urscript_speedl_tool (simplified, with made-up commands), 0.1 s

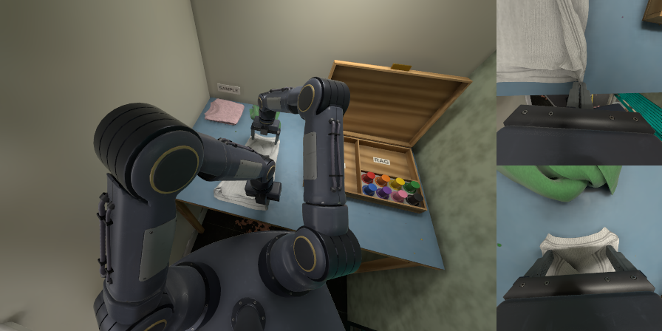R 79 690 597, 0 100 0, 96 0 -27, 103. L 64 642 258, 16 99 -4, 95 -16 -26, 2. Base. Head -15 57. Camera 706, 0 84 54, 100 0 0

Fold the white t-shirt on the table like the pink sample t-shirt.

right: speedl(in_tool([0.000, 0.000, 0.000, 0.00, 0.00, 0.00]), a=5)
right: rq_move(16)
left: speedl(in_tool([0.003, -0.007, 0.002, -0.02, 0.07, 0.01]), a=5)
left: rq_move(255)
set_base([0.000, 0.000, 0.00])
set_head([0.00, 0.00])
